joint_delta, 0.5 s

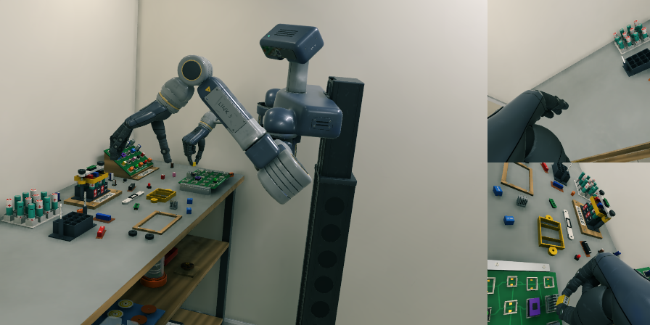R joints 86 50 -48 100 78 -105 -46, 377 -403 98, 0 -1 -100, 74 68 -1, 2, tips 15 34 124, 16 58 125, 6 44 64, -10 41 57, -22 41 51. L joints 90 96 -46 95 96 -97 9, 394 428 330, 0 0 -100, -100 0 0, 96, tips 15 12 123, 21 -106 124, 4 -106 125, -13 -107 122, -28 -104 102. Torso joints 516. Base. Camera 133 1589 650, 2 -97 -26, -100 -5 9

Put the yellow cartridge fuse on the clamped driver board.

R565539313527653491287498t502510497i501491497m500501499r500502499l500500500 L500499499501499501500500 T501 B500500500
